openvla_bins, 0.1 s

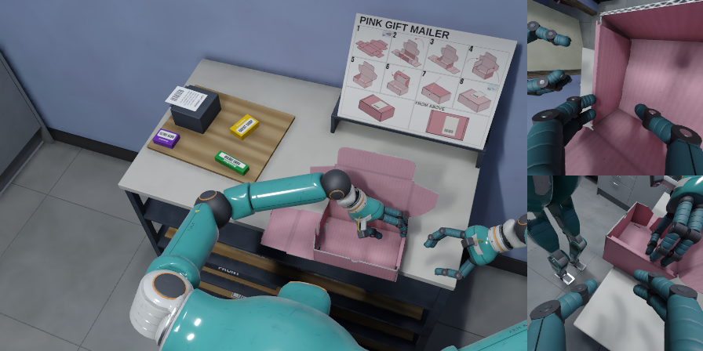R 422 200 1306, -69 35 64, -19 -93 31, 50, tips 0 -34 145, 12 33 147, -12 33 147. L 324 145 1373, 66 53 53, -73 27 63, 53, tips 0 36 145, 12 -34 147, -12 -34 146. Base. Camera 2129, -8 -60 -80

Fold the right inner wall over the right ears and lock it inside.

128 128 133 120 124 150 101 128 128 128 128 128 128 128 128 128 128 128 128 128 128 128 77 128 128 128 128 128 128 128 128 128 128 128 128
